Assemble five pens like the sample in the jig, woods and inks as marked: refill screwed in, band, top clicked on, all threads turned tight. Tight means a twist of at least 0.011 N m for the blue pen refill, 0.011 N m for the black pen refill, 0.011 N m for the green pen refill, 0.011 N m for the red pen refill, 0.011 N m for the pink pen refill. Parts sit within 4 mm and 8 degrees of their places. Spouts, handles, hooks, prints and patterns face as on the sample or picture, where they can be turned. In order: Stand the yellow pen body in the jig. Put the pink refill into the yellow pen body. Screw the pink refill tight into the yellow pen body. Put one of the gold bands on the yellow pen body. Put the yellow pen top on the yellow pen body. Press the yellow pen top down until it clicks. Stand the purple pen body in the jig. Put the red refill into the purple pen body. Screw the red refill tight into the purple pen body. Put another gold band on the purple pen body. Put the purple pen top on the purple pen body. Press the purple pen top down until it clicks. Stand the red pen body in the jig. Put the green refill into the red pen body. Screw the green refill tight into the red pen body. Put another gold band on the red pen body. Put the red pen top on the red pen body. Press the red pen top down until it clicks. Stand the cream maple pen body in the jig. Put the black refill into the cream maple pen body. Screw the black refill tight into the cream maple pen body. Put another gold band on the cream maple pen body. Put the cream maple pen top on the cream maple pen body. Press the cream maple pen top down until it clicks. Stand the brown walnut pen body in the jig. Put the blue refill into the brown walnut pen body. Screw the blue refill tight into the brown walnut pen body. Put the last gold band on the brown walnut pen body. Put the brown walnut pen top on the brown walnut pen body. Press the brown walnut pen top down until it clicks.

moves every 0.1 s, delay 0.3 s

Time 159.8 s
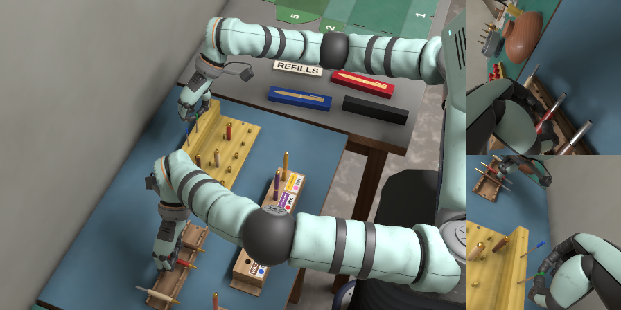C552 R480762478500600500422500438000t514530591i516545592m505537562e560747516 L472784400521598497537495593001t515471590i516452591m505463561e518711371

Rt501503498i501496498m500500497 Lt500497499m500500497
Rm500500497
hold
Rt500503499m500500497 Lm500499498
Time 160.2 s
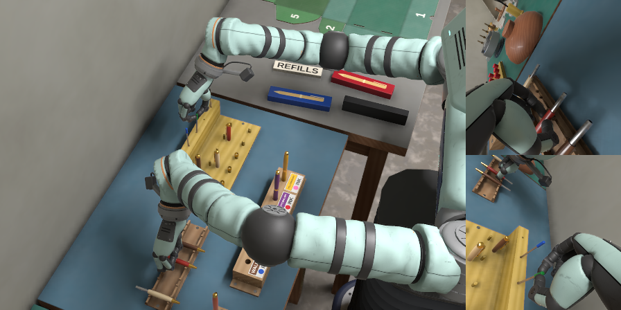C552 R480762478500600500422500438000t515530590i516544592m505537560e560747516 L472784400521598497537495593000t515471590i516453591m505463557e518711371

R502496500 L502497499
R502487500m500500498 L502489500
R501475499 L502478500500502500500
R501467499 L505468501502507502500
